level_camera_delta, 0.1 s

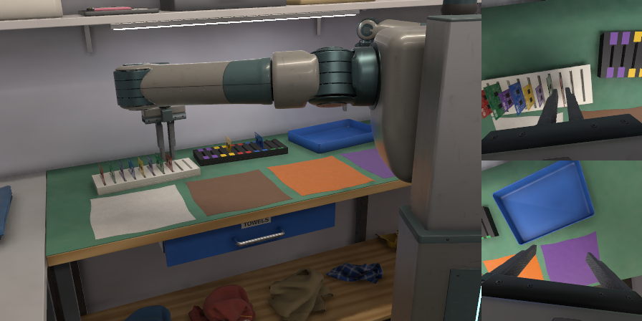R 416 375 1532, 0 100 0, 100 0 -4, 128. L -252 471 1363, 0 100 0, 91 0 42, 20. Base. Camera 534, -1 34 94, 100 4 0

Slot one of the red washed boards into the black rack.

R500500500500500500500 L500501499500500500480
